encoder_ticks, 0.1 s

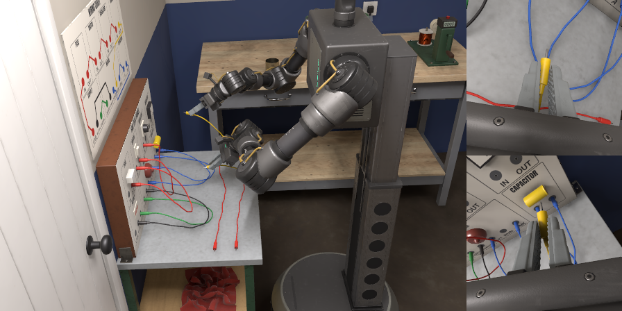R joints 19 35 -33 123 -11 -75 -101, 571 -253 240, 82 -2 -58, -23 -93 -29, 10. L joints 45 5 -92 94 -3 -83 -69, 496 -67 107, 69 -11 -71, 13 -95 27, 11. Torso joints 877. Base. Camera 370 1449 1128, 2 -84 -54, -100 0 -5
2261,2445,1670,3446,1920,1193,895,10,2559,2110,998,3122,2019,1109,1268,11,877,0,0,2048

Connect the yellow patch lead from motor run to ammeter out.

2223,2354,1852,3420,1703,1231,906,0,2564,2098,1004,3081,2013,1164,1249,1,878,0,0,2048
